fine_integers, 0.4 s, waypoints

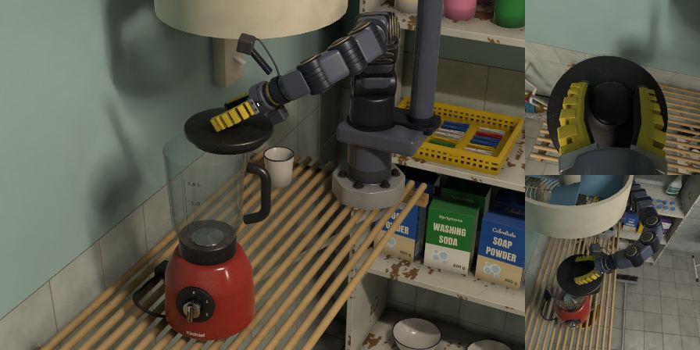R 542 -50 425, 11 -85 -51, -99 -13 0, 47. Camera 1660 614 1044, -77 -41 -49, -47 88 -1
54164,-5023,42454,17126,-14988,9715,4654

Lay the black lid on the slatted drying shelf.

46785,4415,41756,20618,-11714,11772,3681
